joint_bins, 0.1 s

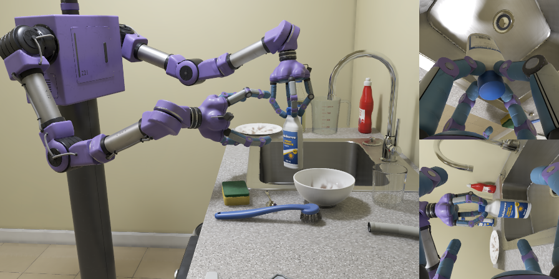R joints 23 6 92 -129 70 -41, 754 -93 182, 62 78 -13, -50 25 -83, 158, tips 0 -89 178, 89 0 179, 0 89 179, -89 0 179. L joints 65 -4 49 56 -132 -106, 808 173 148, 15 -16 -97, 93 35 9, 32, tips 0 23 178, 21 0 178, 1 -28 178, -31 0 178. Camera 1146 -1214 444, -42 87 -26, 91 42 -4

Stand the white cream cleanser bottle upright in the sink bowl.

128 128 128 128 128 128 205 128 128 128 128 128 128 128 128 128 128 128 128 122 130 129 123 137 120 22 128 127 127 127 128 127 129 129 127 129 128 127
